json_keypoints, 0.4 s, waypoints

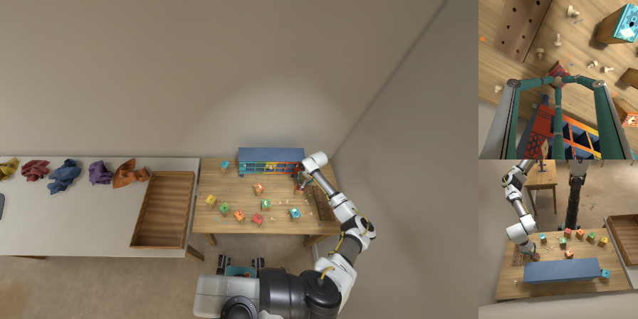R 609 -364 920, 0 0 -100, -10 99 1, 20, tips 0 -18 200, 13 8 200, -14 8 200. Base. Camera 44 -1 2041, 54 4 -84, 8 -100 0
{"arm": {"points": [609.2, -365.0, 1040.4, 610.7, -384.3, 920.3, 606.7, -344.6, 920.5], "thumb": [0.0, -17.7, 200.1], "index": [13.4, 7.9, 199.7], "middle": [-13.6, 8.0, 199.8]}, "base": [0.0, 0.0, 0.000]}

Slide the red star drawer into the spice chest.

{"arm": {"points": [608.4, -364.3, 1050.6, 611.1, -392.3, 930.7, 605.0, -336.7, 930.6], "thumb": [0.0, -24.6, 199.0], "index": [21.0, 12.0, 199.8], "middle": [-21.6, 12.5, 199.7]}, "base": [0.3, -0.3, 0.000]}
